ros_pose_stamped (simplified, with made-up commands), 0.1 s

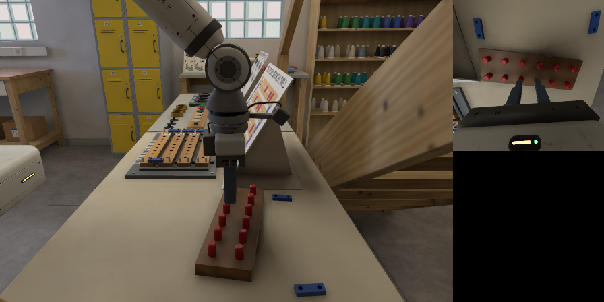R 631 -7 79, 0 1 -100, 4 -100 -1, 27. Camera 636 -512 348, -2 94 -35, 100 2 -1
pose: {position: {x: 0.6314, y: -0.0066, z: 0.0795}, orientation: {x: -1.000, y: -0.019, z: -0.002, w: 0.003}}
gripper: {position: 0.0268}

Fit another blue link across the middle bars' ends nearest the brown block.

pose: {position: {x: 0.6649, y: -0.0504, z: 0.0792}, orientation: {x: -1.000, y: -0.028, z: -0.002, w: 0.003}}
